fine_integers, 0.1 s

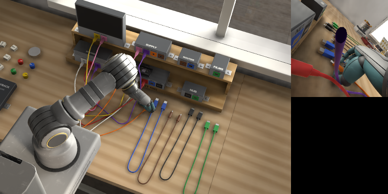R 429 -170 781, 5 -18 -98, -33 -93 16, 11, tips 14 22 90, 14 57 92, 5 36 62. Base. Camera -397 -458 2160, 53 19 -83, 39 -92 4
42862,-16978,78078,29248,-4918,1143,1145,1396,2243,9031,1423,5670,9179,524,3625,6198,0,0,0

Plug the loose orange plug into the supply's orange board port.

42851,-16978,78058,29265,-4914,1158,761,1496,2593,9031,1523,5270,9179,525,3687,6141,1,11,1
